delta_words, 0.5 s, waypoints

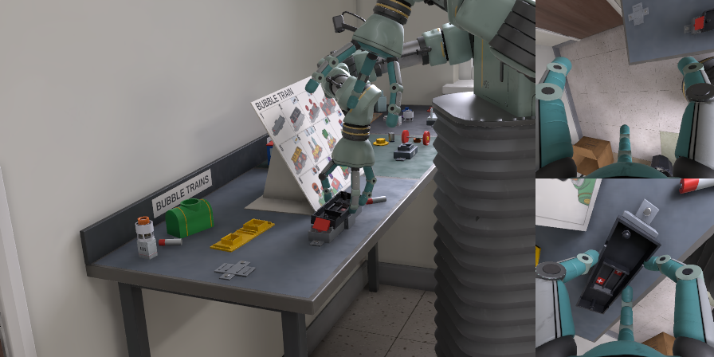R 142 520 1491, -14 99 3, 88 14 -45, 62, tips 0 -46 147, 28 21 145, -29 21 146. L 127 235 1184, -45 89 -11, 12 18 98, 142, tips 0 82 147, 71 -41 147, -71 -41 147. Base. Camera 566, -2 29 96, 100 7 0

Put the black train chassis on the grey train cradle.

R left 3 down 3 away 1 tipnear 3 tipright 6 close 15t500511498i498495499m503494499 L right 0 tipaway 0 B500500500
